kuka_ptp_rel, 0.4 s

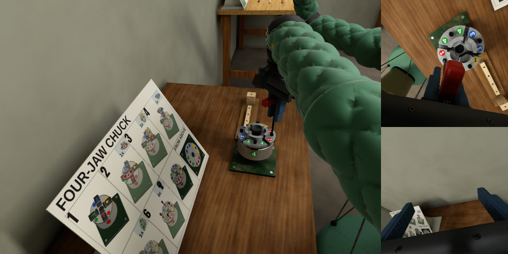R joints 56 76 3 131 -102 82 57, 552 -456 1308, 94 16 -29, 4 -93 -37, 110. L joints 114 28 -93 124 112 -86 -56, 529 -37 993, 0 0 -100, 49 -87 0, 15. Torso joints 480. Camera 711 543 1416, 6 -79 -61, -100 -2 -8

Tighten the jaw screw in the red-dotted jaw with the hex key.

R: PTP_REL {A1 0.06, A2 0.00, A3 -0.06, A4 -0.01, A5 0.00, A6 0.01, A7 0.00}
L: PTP_REL {A1 -5.04, A2 0.02, A3 5.07, A4 -0.02, A5 -2.26, A6 -4.61, A7 -47.32}
L: GRIP(0.3)
